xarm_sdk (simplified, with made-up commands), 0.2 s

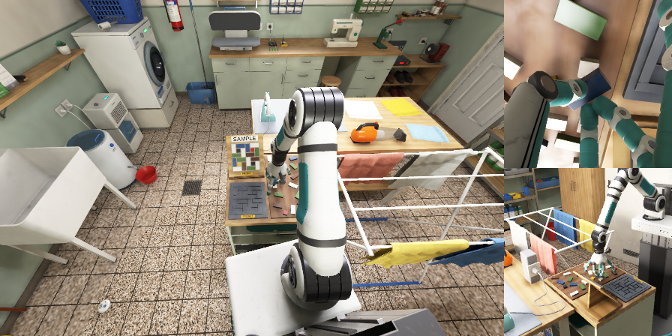R 548 -93 67, 0 -1 -100, 84 54 -1, 11, tips 0 -14 145, 90 -29 145, 7 11 145, -7 12 145, -90 -29 145. Base. Camera 17 168 885, 61 -15 -78, -24 -97 0
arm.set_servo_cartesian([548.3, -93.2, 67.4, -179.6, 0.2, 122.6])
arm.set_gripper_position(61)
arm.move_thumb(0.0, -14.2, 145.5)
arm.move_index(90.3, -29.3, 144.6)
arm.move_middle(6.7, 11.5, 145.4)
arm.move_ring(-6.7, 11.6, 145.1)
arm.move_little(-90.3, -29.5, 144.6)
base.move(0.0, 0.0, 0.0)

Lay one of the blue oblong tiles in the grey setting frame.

arm.set_servo_cartesian([557.2, -30.5, 67.5, -179.8, -0.2, 103.6])
arm.set_gripper_position(0)
arm.move_thumb(0.0, -2.4, 138.5)
arm.move_index(89.7, -29.2, 144.9)
arm.move_middle(2.1, 2.5, 140.2)
arm.move_ring(-2.1, 3.6, 140.1)
arm.move_little(-90.0, -29.3, 144.8)
base.move(-0.2, 0.1, 0.0)
